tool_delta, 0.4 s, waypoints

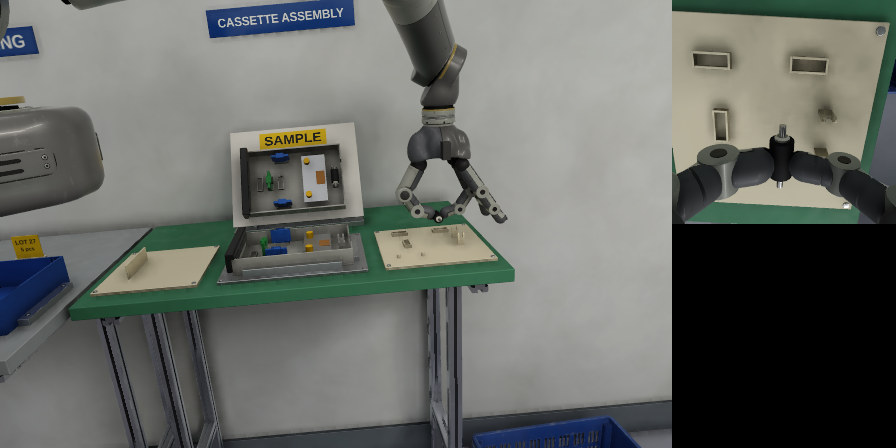R 174 283 879, -2 100 0, 100 2 3, 10, tips 0 -19 158, 30 102 172, 0 14 160, -30 109 169. Base. Camera 338, -3 31 95, 100 8 0

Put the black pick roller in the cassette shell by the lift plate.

R500402496501500500490t500505497i500492504m500489494r500500500 B500500500
